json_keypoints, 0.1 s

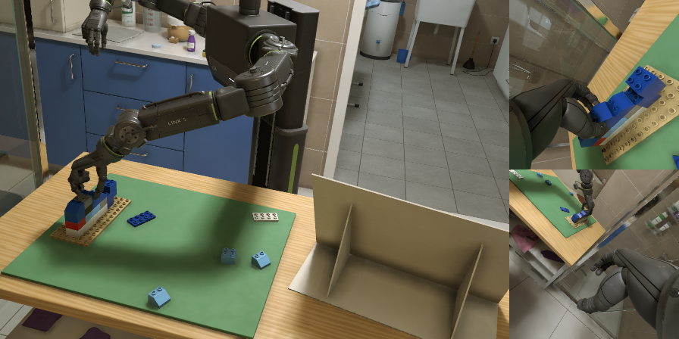R 439 -242 266, 0 0 -100, 61 79 0, 53, tips 13 6 104, 20 72 106, 6 72 105, -8 34 55, -18 33 50. L 625 300 89, 18 17 -97, -70 72 -1, 26, tips 13 -18 104, 20 -56 105, 5 -57 105, -9 -36 47, -18 -35 43. Base. Camera 863 1365 742, -48 -74 -47, -86 50 9
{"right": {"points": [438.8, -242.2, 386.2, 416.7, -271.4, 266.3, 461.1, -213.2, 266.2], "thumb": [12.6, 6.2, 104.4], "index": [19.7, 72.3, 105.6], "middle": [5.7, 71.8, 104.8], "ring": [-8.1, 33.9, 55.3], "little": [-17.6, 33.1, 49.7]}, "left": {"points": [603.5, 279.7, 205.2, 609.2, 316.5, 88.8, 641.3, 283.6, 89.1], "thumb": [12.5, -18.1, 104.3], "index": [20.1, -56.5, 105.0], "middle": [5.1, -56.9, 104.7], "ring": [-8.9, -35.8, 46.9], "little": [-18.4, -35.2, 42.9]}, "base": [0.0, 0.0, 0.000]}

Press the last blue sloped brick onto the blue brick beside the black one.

{"right": {"points": [438.7, -241.9, 386.6, 416.5, -271.1, 266.6, 461.0, -212.9, 266.6], "thumb": [12.6, 6.0, 104.4], "index": [19.6, 72.4, 105.6], "middle": [5.7, 72.3, 104.8], "ring": [-8.1, 33.8, 54.9], "little": [-17.4, 33.1, 49.9]}, "left": {"points": [603.9, 279.9, 205.9, 610.2, 315.9, 89.5, 640.5, 284.7, 89.6], "thumb": [12.8, -17.1, 104.3], "index": [20.3, -57.8, 105.2], "middle": [5.2, -58.1, 105.0], "ring": [-8.6, -35.6, 47.1], "little": [-17.9, -34.7, 43.3]}}
